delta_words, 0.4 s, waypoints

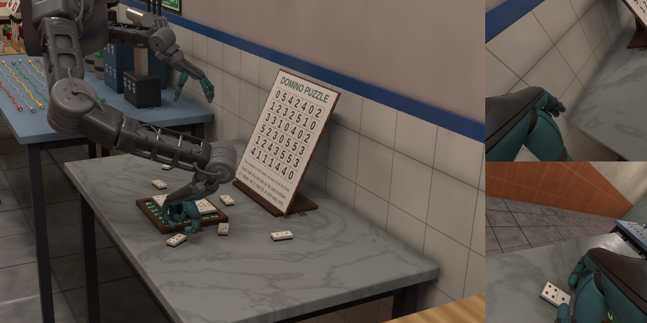R -137 725 1513, -1 100 0, -84 -1 55, 18, tips 17 24 106, 17 70 107, 6 44 74, -10 40 66. L -160 600 2306, 0 100 0, -100 0 6, 96, tips 15 12 123, 21 -106 124, 4 -106 125, -13 -107 122. Camera 755, 1 34 94, 100 -2 0

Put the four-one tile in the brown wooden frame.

R down 8 near 1 tipaway 0 close 1t500500500i500500500m500500500r500500500 L right 0
